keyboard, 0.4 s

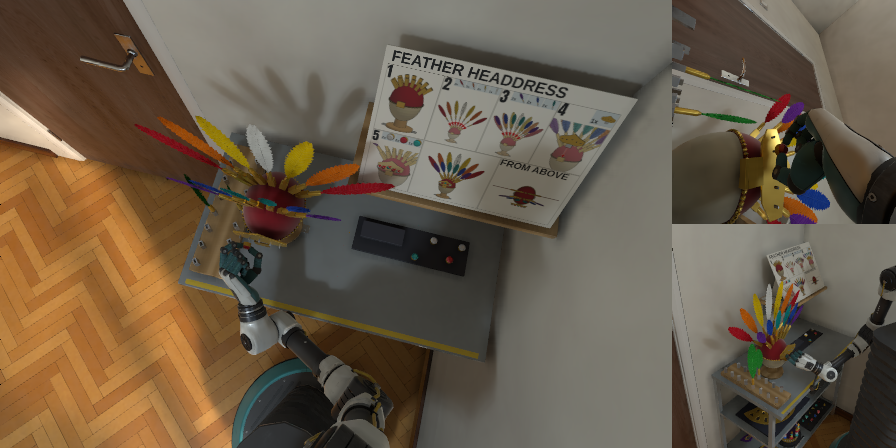R -196 980 240, 35 -15 92, -82 -53 22, 6, tips 18 32 107, 19 60 108, 7 45 63, -10 43 56, -22 42 51. Base. Camera 1171, 1 96 28, 100 -1 0

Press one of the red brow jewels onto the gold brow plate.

> d2 w5 i2 e2 x6
